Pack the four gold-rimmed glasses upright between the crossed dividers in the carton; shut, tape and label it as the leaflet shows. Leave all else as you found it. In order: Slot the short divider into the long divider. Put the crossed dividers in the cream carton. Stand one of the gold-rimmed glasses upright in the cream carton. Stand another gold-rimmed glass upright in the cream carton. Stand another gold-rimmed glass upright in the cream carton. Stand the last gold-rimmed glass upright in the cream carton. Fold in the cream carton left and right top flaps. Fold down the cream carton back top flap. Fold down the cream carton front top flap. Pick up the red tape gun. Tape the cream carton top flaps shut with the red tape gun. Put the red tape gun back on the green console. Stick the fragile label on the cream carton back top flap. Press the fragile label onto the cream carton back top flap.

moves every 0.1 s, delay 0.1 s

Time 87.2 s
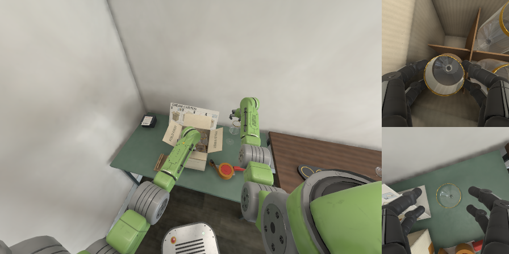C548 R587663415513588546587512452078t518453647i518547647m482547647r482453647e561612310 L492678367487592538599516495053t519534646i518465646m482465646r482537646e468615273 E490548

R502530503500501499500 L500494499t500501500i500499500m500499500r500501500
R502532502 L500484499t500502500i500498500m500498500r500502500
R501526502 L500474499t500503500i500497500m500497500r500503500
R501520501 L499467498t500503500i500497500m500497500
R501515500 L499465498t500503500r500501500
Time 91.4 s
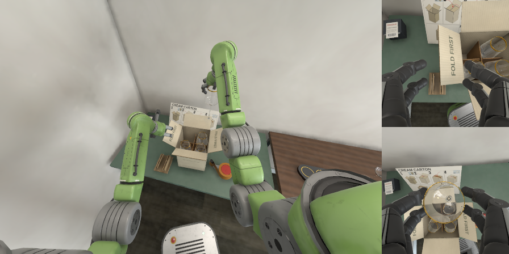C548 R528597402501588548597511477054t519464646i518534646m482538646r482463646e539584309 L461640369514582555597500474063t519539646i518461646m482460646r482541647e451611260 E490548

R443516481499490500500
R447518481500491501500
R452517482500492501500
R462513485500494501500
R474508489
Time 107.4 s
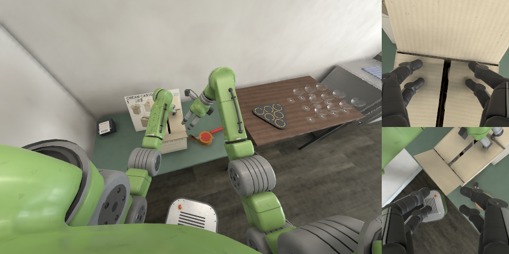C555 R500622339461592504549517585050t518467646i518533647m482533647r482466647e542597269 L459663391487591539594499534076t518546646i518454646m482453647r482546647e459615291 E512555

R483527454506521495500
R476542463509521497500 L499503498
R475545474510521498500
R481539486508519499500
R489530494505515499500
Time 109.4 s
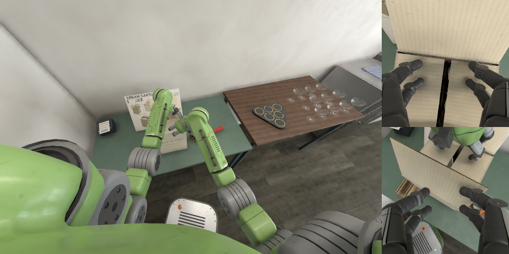C555 R481651356457580541569500572049t518467646i518531646m482533647r482466647e539623262 L459663392487591539594500534076t518546646i518454646m482453647r482546647e459615291 E512555

R494512529506493507500 Lr500501499
R495518522506492507500
R496522515506492507500
R498520508504495505500m500506502 Lm500501499r500501500
R499516502502498503500m500507502
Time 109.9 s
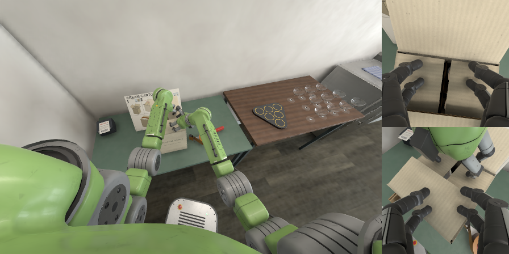C555 R478658369443571542559500581050t518467646i518533647m482529645r482466647e539624270 L459663392486591539594500534076t518546646i518454646m482453647r482547646e459615291 E512555

R500509499501499501500m500507502
R500506498m500504501 Lr500500501
Lm500501501
hold
L500502498
Rr500501500 L499497498
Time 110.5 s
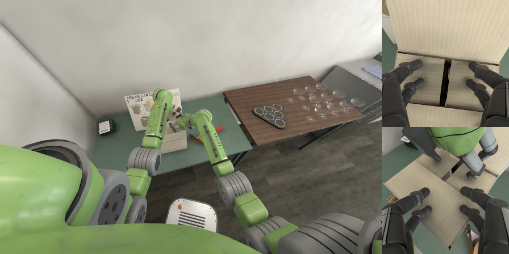C555 R477660369441569542558500581050t518467646i518533647m482534647r482467646e539626271 L459663392487591539594500534076t518546646i518454646m482453646r482547646e459616292 E512555

Rm500501500 L499490498
L499482499499504500500m500501500
L498476500499509499500r500499500
L495469504498518497500
L492464507498527496500
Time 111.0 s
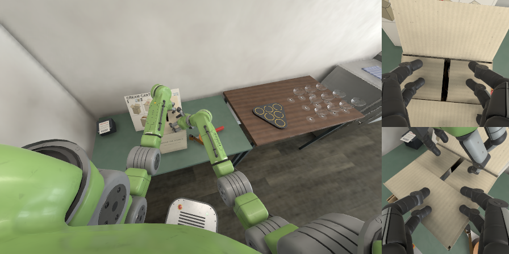C555 R477660369441569542558500581050t518467646i518533647m482533647r482466646e539626270 L458657391489592538596500528076t518546646i518454646m482454647r482547647e459613292 E512555

L488461513500533496500m500499500
Rr500502501 L484463516502535495500
L480468520503535495500
L479475522505535495500
Rr500502501 L477485523507535495500
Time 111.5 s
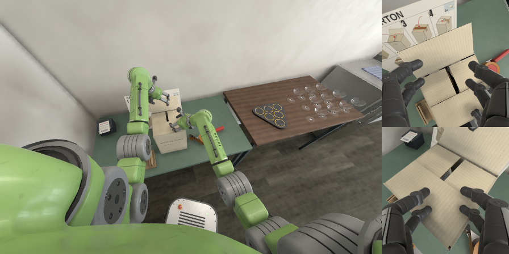C555 R477660369441569542558500581050t518467646i518533647m482534647r482467646e539626270 L453639398517591537596492474076t518546646i518454646m482454647r482546647e450604301 E512555

L477495523508535495500
L479506519510534495500
L482514515512533494500
L488517509513529494500
Rm500500501 L493516505512523495500
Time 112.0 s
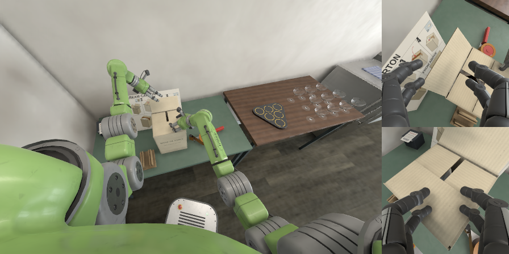C555 R477660369441569542558500581050t518467646i518533647m482534647r482467647e540625270 L442639409550582529558494419076t518546646i518454646m482454647r482546647e434595318 E512555

Rr500502500 L498521500508514497500
L501526498504506499500
L502532495
Re500500500 L502534494501500500500e501521495
Rm500501500 L504527487
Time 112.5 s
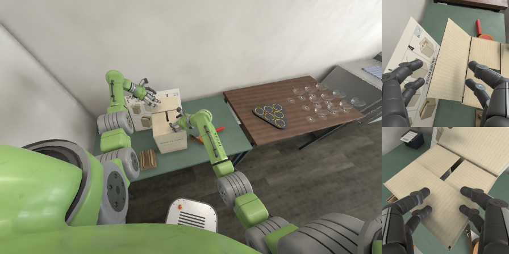C555 R478660369441569542558500581050t518467646i518533647m482533647r482467647e540626270 L441650409558577527542500409076t518546646i518454646m482454647r482546647e432598319 E512555

Rm500500499r500503500 L505514480
L507496475501500499500
L508483473501500498500m500501500
L509478472501500497500
Rm500499501 L509479470
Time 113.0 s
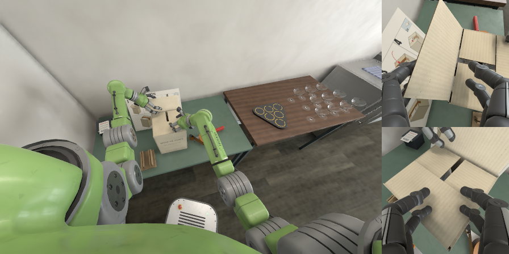C555 R477660369441569542558500581050t518467646i518533647m482534646r482467646e540625270 L444654399559575529543501410076t518546646i518454646m482453647r482546647e435608309 E512555

L510483467500501497500m500502500
L510487465501501497500
L510497465501501496500
L509506466501501496500m500505500
L508515470501501496500m500506500
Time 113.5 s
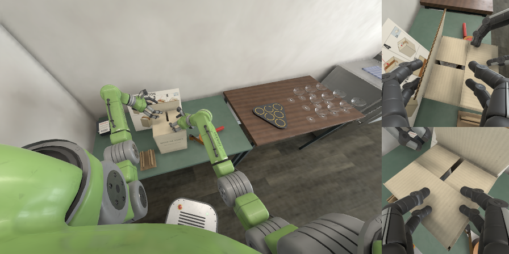C555 R477660369441569542558500581050t518467646i518533647m482533647r482467647e540625270 L448647383562572530543501410076t518546646i518454646m482450647r482546647e439613294 E512555

L507522475501500497500m500507500
L505526484501500497500m500509500
L504527493500500497500m500510500
L503523499m500510501
L502518501m500509501
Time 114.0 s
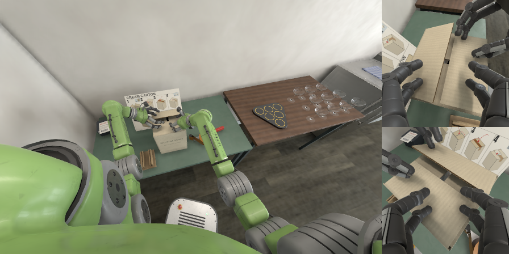C555 R477660370441569542558500581050t518467646i518533647m482534647r482467647e540625271 L451656374566568532543501410076t518546646i518454646m482452646r482546647e442620284 E512555

L502511501499500499500
Rm500498500
Lm500503500
hold
R501505498 Lm500502500
R501499498 L501498499e500502500
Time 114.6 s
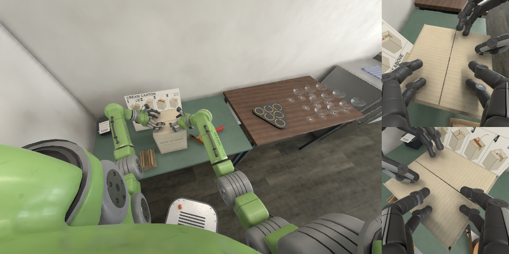C555 R477660370441569542558500581050t518467646i518533647m482534647r482467647e540625271 L451660374567567532543500410076t518546646i518454646m482457647r482546646e442621284 E512555

R502491498 L501489499m500501500e499500501
R507474499r500501500 L495471498
R513457500r500499500 L489456496
R518453500r500498500 L483451494m500500501
R519455501501499499500m500501500 L480455494500500501500m500499500
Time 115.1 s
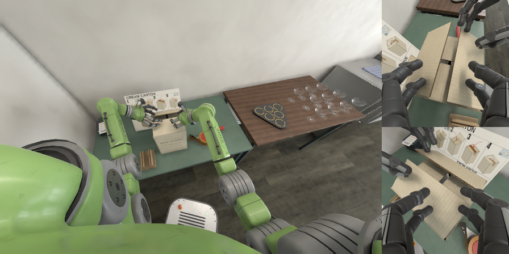C555 R481648369441569542558500581050t518467646i518533647m482531647r482469647e540622270 L448647372567567532543500410076t518546646i518454646m482457647r482546647e441618283 E512555

R516467502505492495500m500502500 L470467497499500504500m500497500
R512477502510484490500 L460479502497499508500
R512485502514478487500 L452494506495498511500
R515485501516474485500 L450503507493497512500
R519486499517472484500 L460506504494497510500
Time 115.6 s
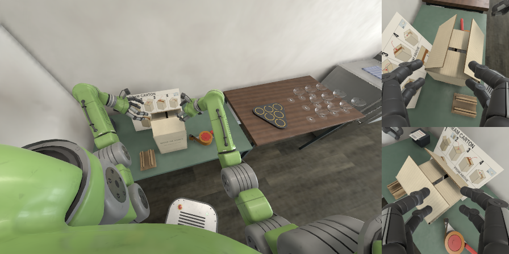C555 R488634371442571539536480591050t518467646i518533647m482533647r482467647e542617275 L429636373558576530545501411076t518546646i518454646m482454647r482546647e433607290 E512555

R521487497517471485500 L474503501496498507500
R523490494517471486500 L489501499498499504500
R525492494518470486500 L497499498
R527496493518470487500e509502507 Le500500501
R528499493517470487500
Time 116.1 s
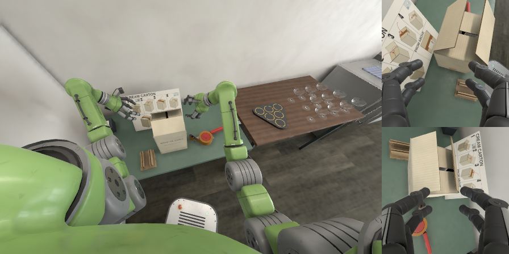C555 R499629369442575532480449583050t518467646i518533647m482533647r482467647e545614279 L419638374551582527547499412076t518546646i518454646m482454647r482546647e429603294 E512555

R530502492517470487500
R531504491517470488500
R533508488517470489500 L501499499
R534510486517469489500
R535514484517469489500
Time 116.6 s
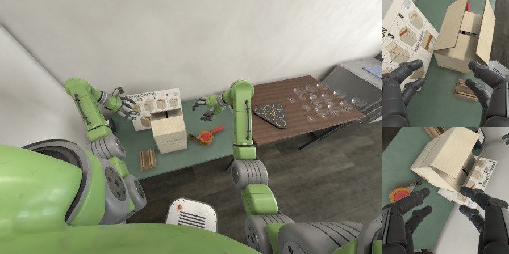C555 R515631364443578525433438542050t518467646i518533647m482533647r482467647e551615279 L419638374551582527547499412076t518546646i518454646m482454647r482546647e429603294 E512555

R536517484517468489500
R536520483517468490500
R536522482516468490500
R536525480516468490500
R535525479516468491500
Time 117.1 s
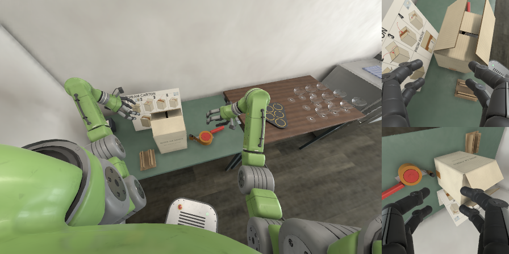C555 R533641356445582518417449480050t518467646i518533647m482533647r482467647e557620275 L419637374551582527547499412076t518546646i518454646m482454647r482546647e428603294 E512555

R535527478515468491500
R534527478515467492500
R534527478515467492500
R533528478514467493500
R532526479514466493500e507505491 Le500505501
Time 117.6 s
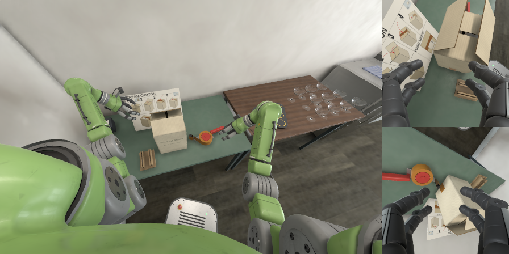C555 R550655346449585511439473425050t518467646i518533647m482533647r482467647e562627269 L419637374551582527547499412076t518546646i518454646m482454647r482546647e428603294 E512555

R530524479514466494500e506500491
R527521481513468495500e505498493
R523518483512471496500e504497494 Le500500501
R517513487509478497500
R512508491506486498500
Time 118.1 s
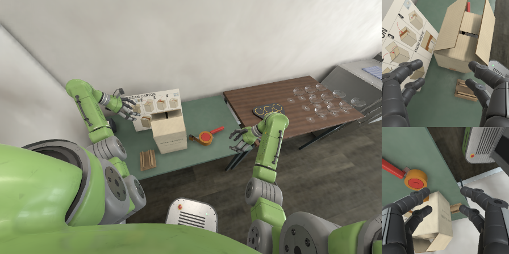C555 R565669336452588502490497401050t518467646i518533647m482533647r482467647e565629264 L419639374551582527547500412076t518546646i518454646m482454647r482546647e428606295 E512555

R506503496503493499500
hold
hold
hold
B502498503
B507492512
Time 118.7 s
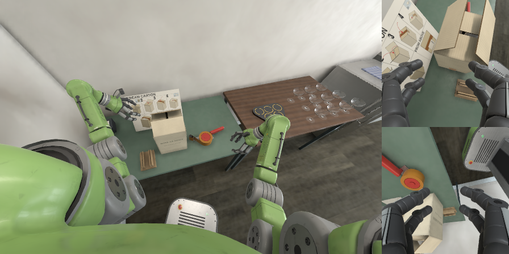C555 R566670335453588502496500400050t518467646i518533647m482533647r482467647e566630264 L419639374551582527547500412076t518546646i518454646m482454647r482546647e428605295 E512555

B516483526
B527474541
L505499502500500501500 B536466554
B542460564
B546456570
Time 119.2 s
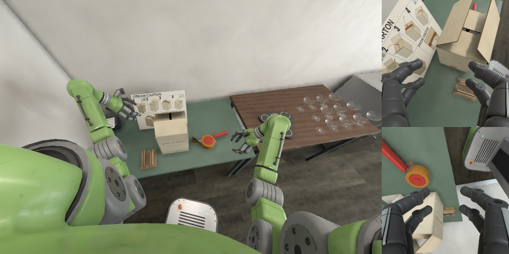C555 R567669336453588502496501400050t518467646i518533647m482533647r482467647e568630266 L420639375551582527547500412076t518546646i518454646m482454647r482546647e430606297 E512555

B549454573
B549454573
B546457570
B541461564
B534467553
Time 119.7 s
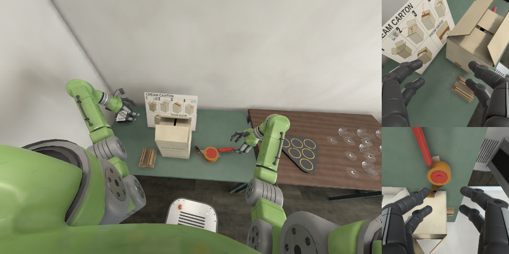C555 R566670335453588502496500400050t518467646i518533647m482533647r482467647e566630267 L418639374551582527547500412076t518546646i518454646m482454647r482546647e428606294 E512555

B526474541
B517484526
B508493512
hold
hold
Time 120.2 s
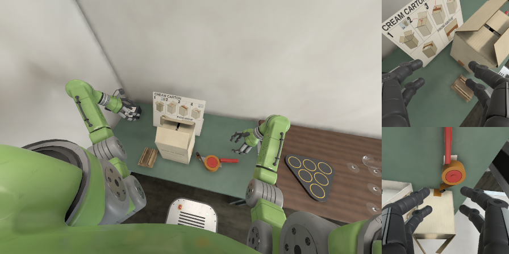C555 R565670334453588502496500400050t518467646i518533647m482533647r482467647e563630263 L418639373550582527547500412076t518546646i518454646m482454647r482546647e426605293 E512555

hold
hold
hold
hold
hold
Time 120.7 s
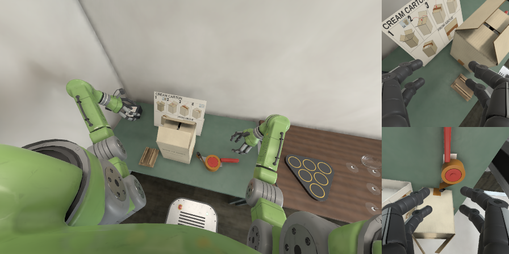C555 R566670335453588502496500400050t518467646i518533647m482533647r482467647e566630265 L419639374551582527547500412076t518546646i518454646m482454647r482546647e429606295 E512555

hold
hold
hold
R500501499 L501501499
R501506500e501506502 L501506500e500506501
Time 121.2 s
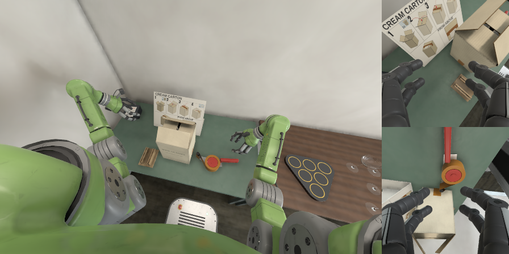C555 R566670335453588502496500400050t518467646i518533647m482533647r482467647e566630265 L419639374551582527547500412076t518546646i518454646m482454647r482546647e428606295 E512555

R501513499e501513501 L501512499e500513501
R501520498e500520501 L501519499e500520501
R501525499e500524500 L501524499e500524500
R500527499e500526501 L501527498e500526500
R500526499e500525501 L501525498e500525500
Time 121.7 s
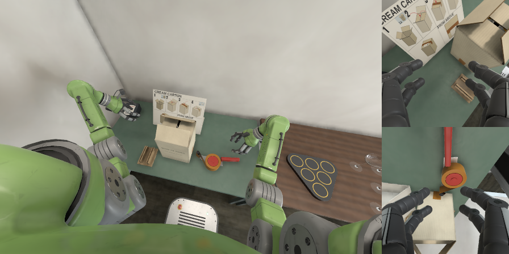C555 R566671335453588502496500400050t518467646i518533647m482533647r482467647e565630264 L419640374551582527547500412076t518546646i518454646m482454647r482546647e428606295 E512555

R500524499e500524501 L500524499e500525501
R501523499e500523501 L500522499e500524501
R501523499e500524501 L501522499e500523501
R501523498e500524501 L501522499e500523501
R500522498e500524501 L501522499e500524501
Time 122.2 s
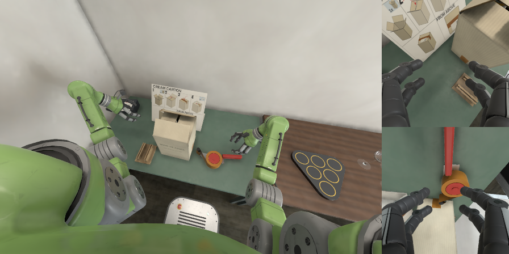C555 R566672335453588502496500400050t518467646i518533647m482533647r482467647e565632264 L419641374551582527547500412076t518546646i518454646m482454647r482546647e428608295 E512555

R500522499e500523501 L500522498e500524501
R500522499e500522501 L500521498e500523501
R501520499e501521501 L501520499e500521501
R501516499e501519502 L501515499e500518502
R501509499e501512502 L501508499e500512502
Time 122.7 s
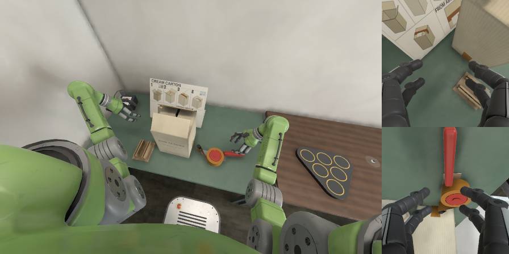C555 R566671335453588502496500400050t518467646i518533647m482533647r482467647e565630264 L419641374551582527547500412076t518546646i518454646m482454647r482546647e428607295 E512555

hold
R500499499
hold
hold
hold
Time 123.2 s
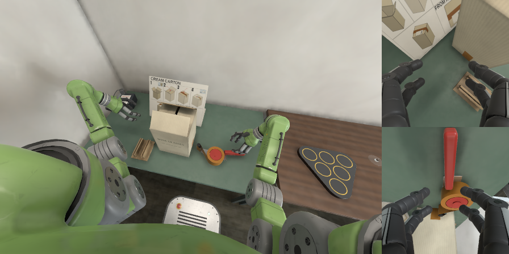C555 R566670335453588502496500400050t518467646i518533647m482533647r482467647e565630265 L419640374551582527547500412076t518546646i518454646m482454647r482546647e428606295 E512555

R500506498
R500514496
R499527493
R498535492
R498535493
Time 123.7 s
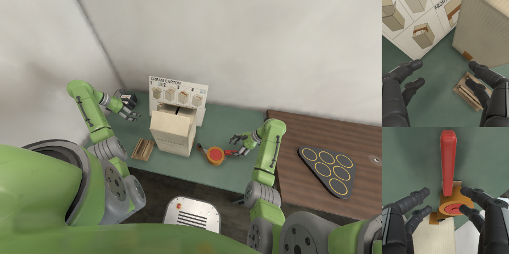C555 R566678334453588502496500400050t518467646i518533647m482533647r482467647e565633263 L419640374551582527547500412076t518546646i518454646m482454647r482546647e428606295 E512555

R498530496
R497523499
R497517499
R499508499
R500503499
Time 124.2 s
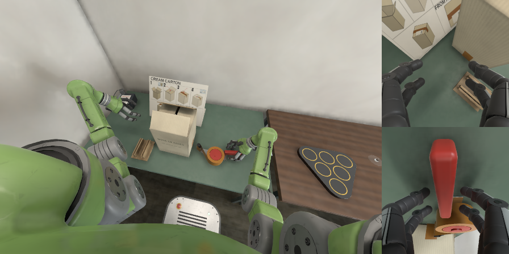C555 R564691332453588502496500400050t518467646i518533647m482533647r482467647e563638260 L419640374551582527547500412076t518546646i518454646m482454647r482546647e428606295 E512555

hold
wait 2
R500499499
Rt500505500i500495500m500495500r500505500
hold
Rt500505500i500495500m500495500r500505500
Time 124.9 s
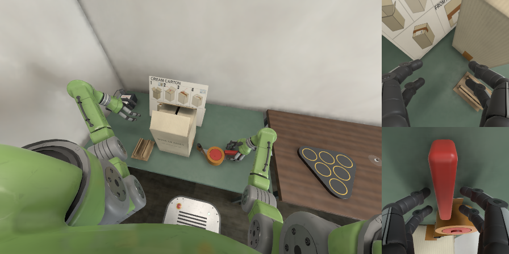C555 R564691332453588502496500400046t518469647i518531647m482531647r482469647e563638260 L419640374551582527547500412076t518546646i518454646m482454647r482546647e428606295 E512555

Rt500505500i500495500m500495500r500505500
Rt500505500i500495500m500495500r500505500
Rt500505500i500495500m500495500r500505500
Rt500505500i500495500m500495500r500505500
Rt500505500i500495500m500495500r500505500
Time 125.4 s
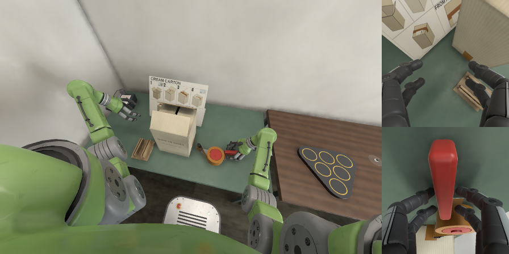C555 R564691332453588502496500400031t518477646i518524647m482524647r482476647e563638260 L419640374551582527547500412076t518546646i518454646m482454647r482546647e428606295 E512555

Rt500505500i500495500m500495500r500505500
Rt500505500i500495500m500495500r500505500
Rt500505500i500495500m500495500r500505500
Rt500499500i500495500m500495500r500505500
Rt500506498i500491497m500491497r500509497
Rt500519491i500473487m500474487r500526487
